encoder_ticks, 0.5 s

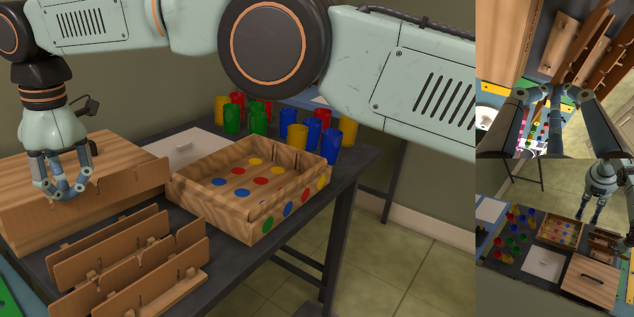R joints -22 64 29 -3 81 -153, 640 264 153, 0 0 -100, -100 7 0, 0, tips 0 -10 146, 5 4 146, -5 4 145. Torso joints 289. Base. Camera 90 420 482, 63 -63 -46, -70 -72 3
1795,2779,2374,2016,2966,302,0,0,-10,146,5,4,146,-5,4,145,289,0,0,2048

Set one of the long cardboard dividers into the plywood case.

1848,2683,2546,2023,2888,502,20,0,11,133,-19,-11,125,20,-11,125,289,0,0,2048
